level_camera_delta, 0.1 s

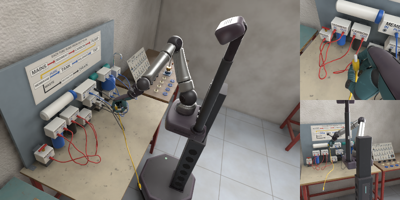R -81 801 853, -9 88 -46, -93 9 35, 0, tips 17 44 104, 19 52 107, 7 45 63, -10 43 56, -22 42 51. Base. Camera 1161, 9 62 78, 99 -14 0

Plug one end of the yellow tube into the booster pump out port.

R500500500500500500500t506526475i508471473m500500500r500500500l501500501
